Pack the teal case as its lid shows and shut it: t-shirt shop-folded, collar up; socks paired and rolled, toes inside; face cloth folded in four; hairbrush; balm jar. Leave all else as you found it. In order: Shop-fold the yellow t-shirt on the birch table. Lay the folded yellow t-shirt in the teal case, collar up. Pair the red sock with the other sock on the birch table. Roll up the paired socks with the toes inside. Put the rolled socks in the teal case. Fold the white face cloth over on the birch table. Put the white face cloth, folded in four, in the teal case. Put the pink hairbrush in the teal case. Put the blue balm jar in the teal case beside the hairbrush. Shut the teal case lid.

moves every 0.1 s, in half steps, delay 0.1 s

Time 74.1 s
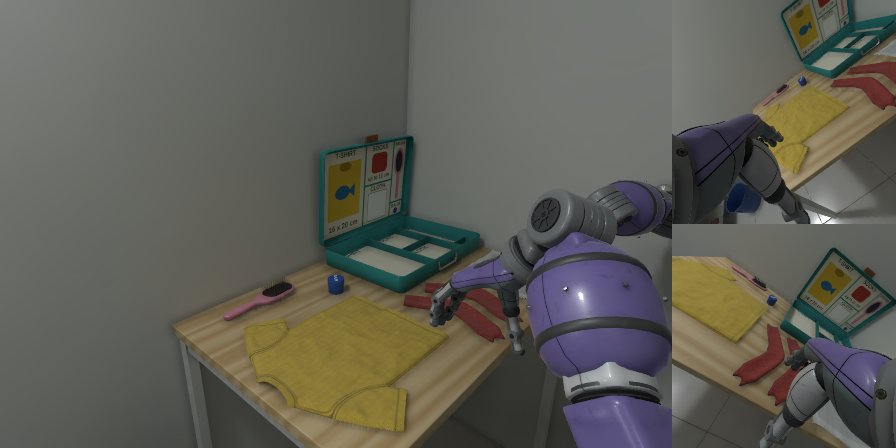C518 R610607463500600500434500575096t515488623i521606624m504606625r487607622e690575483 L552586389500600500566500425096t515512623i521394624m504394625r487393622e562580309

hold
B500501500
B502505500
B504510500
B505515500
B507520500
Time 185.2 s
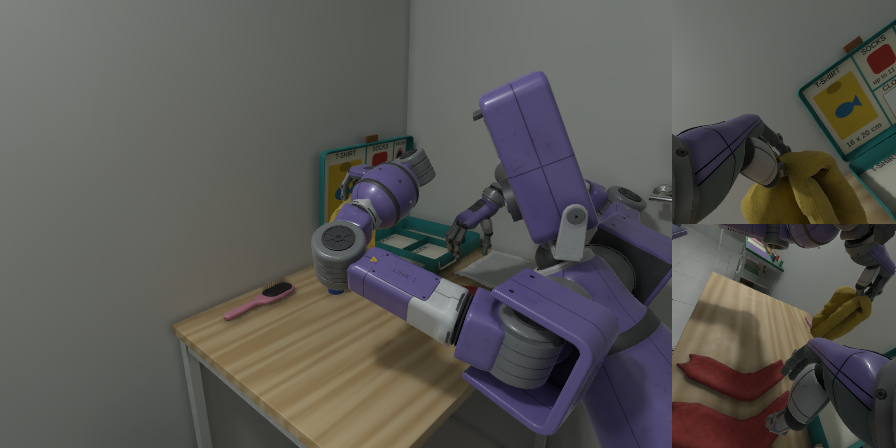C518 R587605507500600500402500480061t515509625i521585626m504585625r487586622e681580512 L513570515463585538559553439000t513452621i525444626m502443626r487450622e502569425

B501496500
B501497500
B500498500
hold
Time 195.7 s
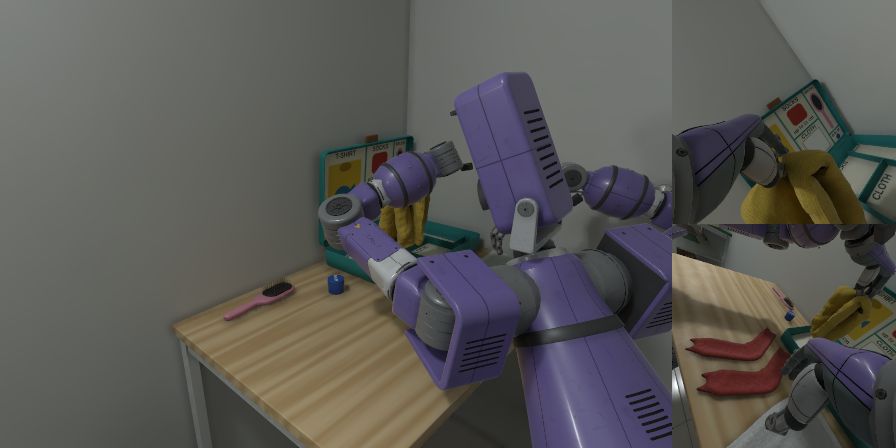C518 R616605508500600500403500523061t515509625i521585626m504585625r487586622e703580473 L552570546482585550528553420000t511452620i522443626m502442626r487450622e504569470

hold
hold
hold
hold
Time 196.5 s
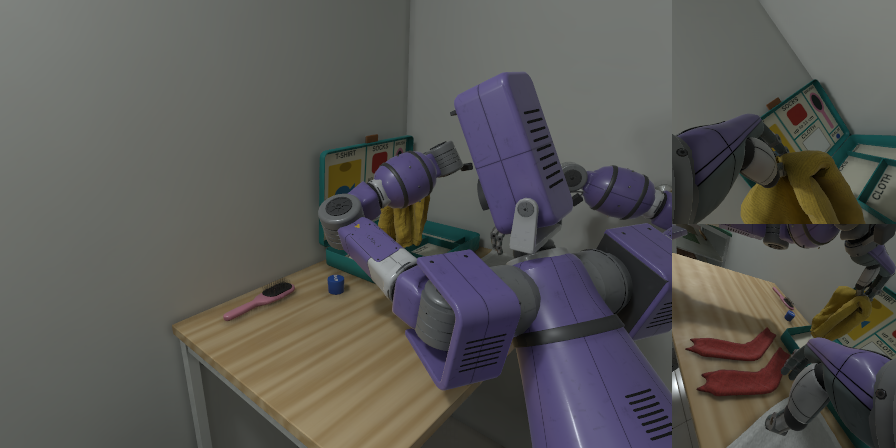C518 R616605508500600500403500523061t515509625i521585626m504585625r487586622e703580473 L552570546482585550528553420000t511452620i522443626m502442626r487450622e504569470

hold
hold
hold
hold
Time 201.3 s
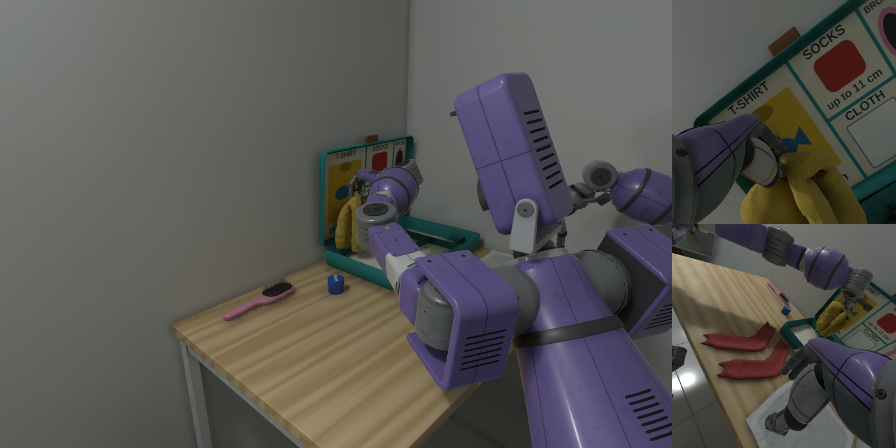C518 R629603502500600500405500532061t515509625i521585626m504585625r487586622e709584460 L519587582460582541557557441000t511452620i522443626m503441627r487450622e523576480

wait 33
L503508499
L504518496
L505522494
L505520494
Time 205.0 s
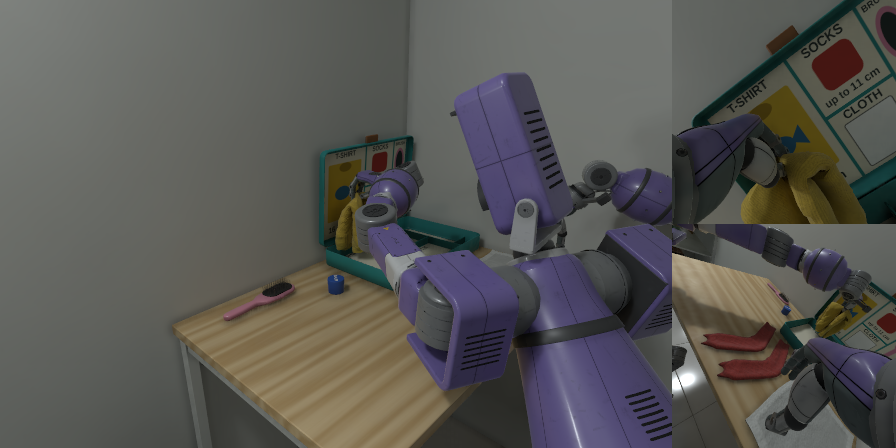C518 R629603502500600500405500532061t515509625i521585626m504585625r487586622e709584460 L520589582460582541557557441000t511452620i522443626m503441627r487450622e522578479

L508520493
L509518491
L513518488502500501500
L514518485
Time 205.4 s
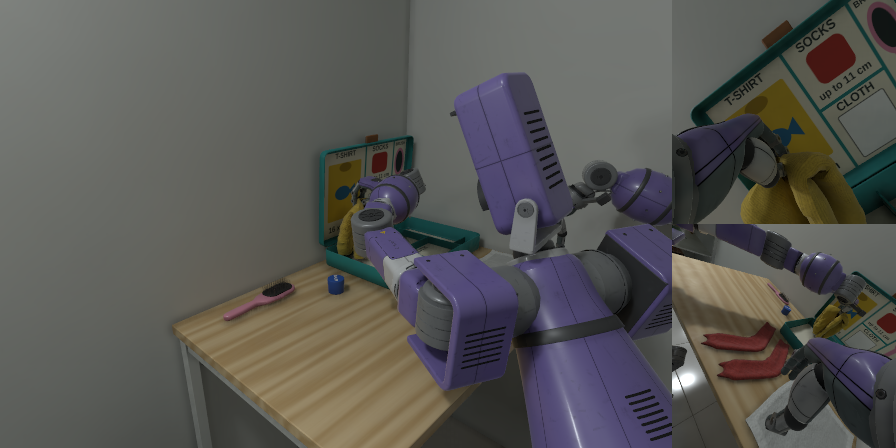C518 R629603502500600500405500532061t515509625i521585626m504585625r487586622e709584460 L522593580460582541557557442000t511452620i522443626m503441627r487450622e520581479

L515518483501500503500
L518516482501500503500
L521516481
L521518479502500501500
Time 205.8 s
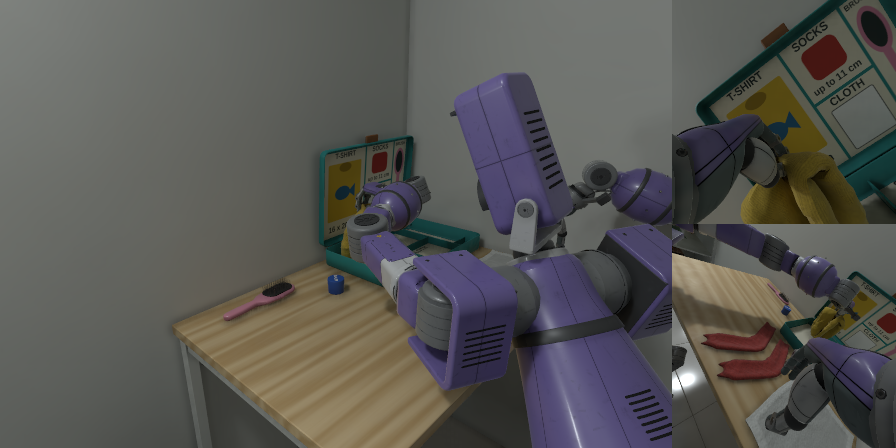C518 R629603502500600500405500532061t515509625i521585626m504585625r487586622e709584460 L525596577459581542556559442000t511452620i522443626m503441627r487450622e518583479

L521520481504500502500e491506496
L521520481
L519520480501500503500
L519522480501500503500
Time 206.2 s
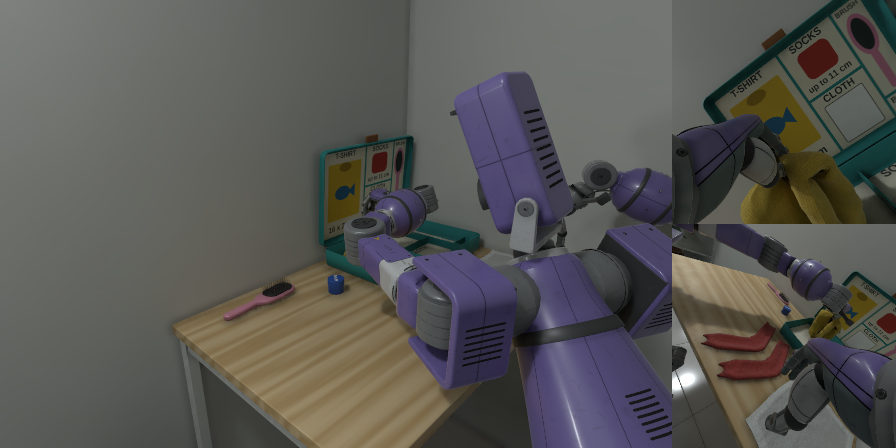C518 R629603502500600500405500532061t515509625i521585626m504585625r487586622e709584460 L530601572458579544555561443000t511452620i522443626m503441627r487450622e516585478

L519522480501500503500
L521522481501498503500
L520522483
L520522483502500501500
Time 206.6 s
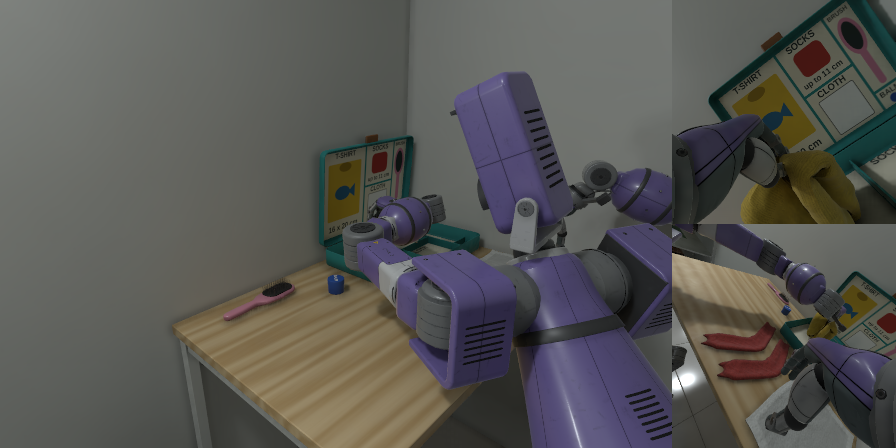C518 R629603502500600500405500532061t515509625i521585626m504585625r487586622e709584460 L533605568456578545554563444000t511452620i522443626m503441627r487450622e516587478

L518520482504500502500
L515520483503500504500
L514518485
L514518485502500501500
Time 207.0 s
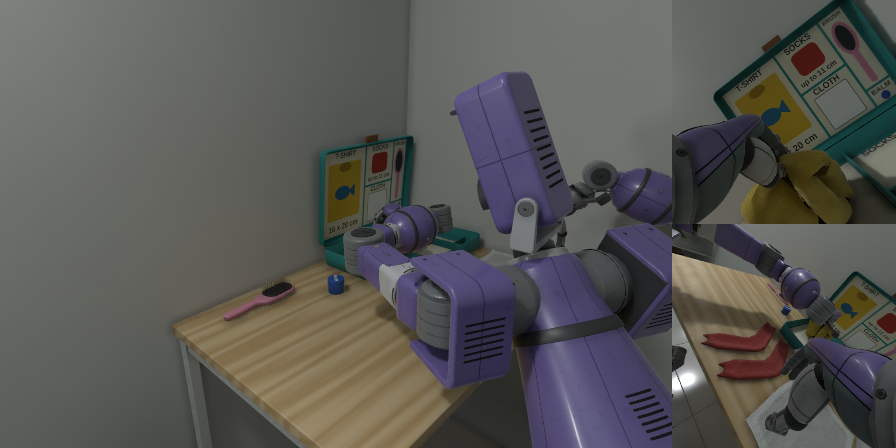C518 R629603502500600500405500532061t515509625i521585626m504585625r487586622e709584460 L537610564455576546553565445000t511452620i522443626m503441627r487450622e516591478

L514518485502500501500
L513518487e504502502
L513516488501500503500
L513512488
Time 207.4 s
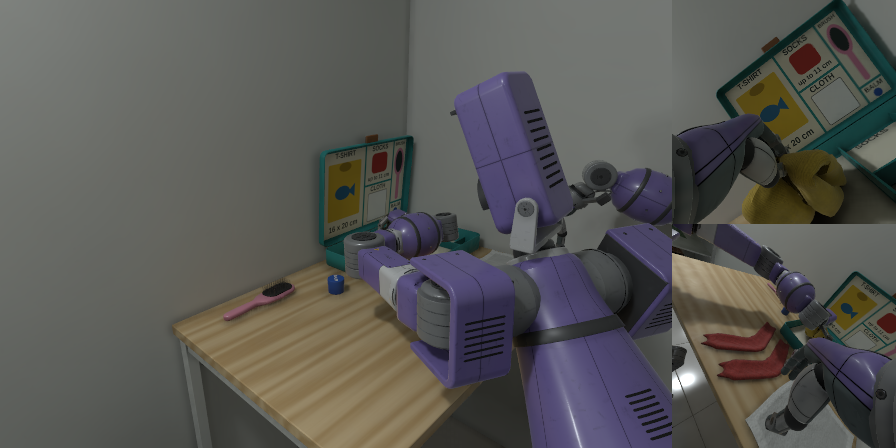C518 R629603502500600500405500532061t515509625i521585626m504585625r487586622e709584460 L540613561454576547553565446000t511452620i522443626m503441627r487450622e516592478

L513514488
L512514490502500501500
L508510493
hold
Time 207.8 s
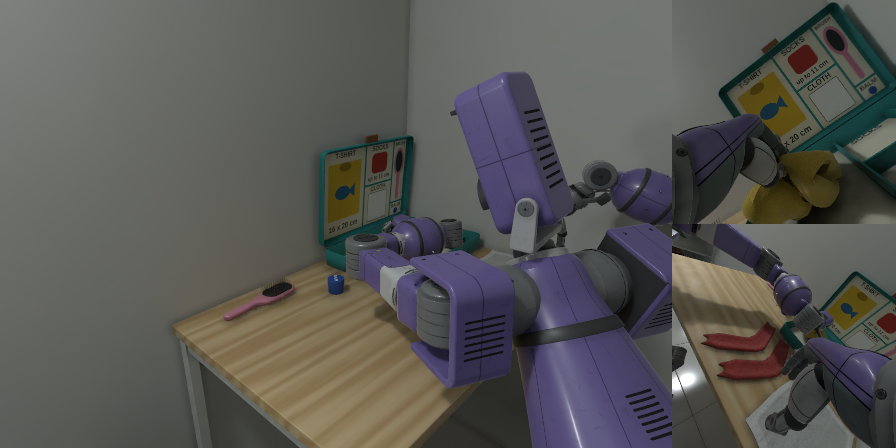C518 R629603502500600500405500532061t515509625i521585626m504585625r487586622e709584460 L543616559453574548552567447000t511452620i522443626m503441627r487450622e517594478

hold
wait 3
L504504496498500499500
L508508493
L510510489497500496500
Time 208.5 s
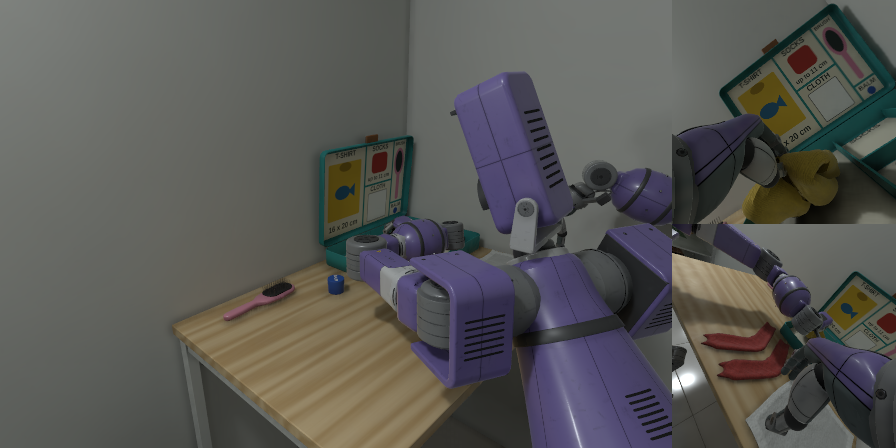C518 R629603502500600500405500532061t515509625i521585626m504585625r487586622e709584460 L544617558454575548552566446000t511452620i522443626m503441627r487450622e517595478

L511512487497502496500
L513514487496502496500
L513516487
L516516486496500496500
